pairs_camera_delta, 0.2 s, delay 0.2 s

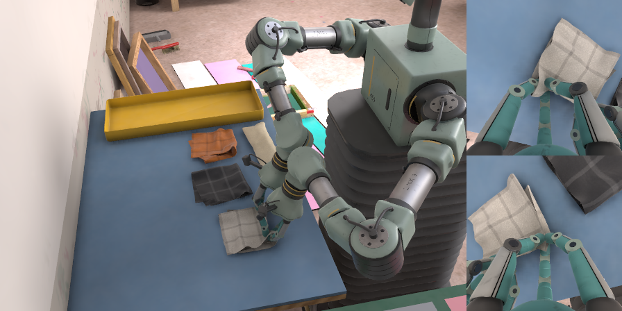R 79 141 1320, -32 77 55, 72 -17 67, 2, tips 0 -7 146, 7 4 147, -9 7 146. L 97 206 1236, -32 78 54, -89 -44 10, 2, tips 0 9 146, 3 -4 147, -12 -5 144. Base. Camera 961, -5 -78 -62

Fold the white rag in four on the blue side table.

R: position x=+0 y=-1 z=+1 rotation rx=+0.0 ry=+0.0 rz=-0.1 grip=+7 thumb thumb_x=+0 thumb_y=-10 thumb_z=-1 index index_x=+6 index_y=+3 index_z=-2 middle middle_x=-5 middle_y=+2 middle_z=-2 | L: position x=+0 y=+1 z=-2 grip=+8 thumb thumb_x=+0 thumb_y=+8 thumb_z=+0 index index_x=+10 index_y=-4 index_z=-1 middle middle_x=-4 middle_y=-4 middle_z=+1 | base forward=+0 left=+0 turn_left=+0.0
